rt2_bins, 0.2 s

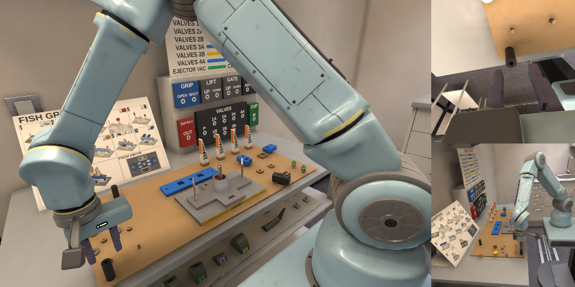R 362 356 79, -1 -1 -100, 1 -100 1, 34. Base. Camera -29 343 410, 76 -53 -37, -59 -80 -6

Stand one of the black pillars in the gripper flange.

0 128 128 127 128 128 128 134 128 128 128
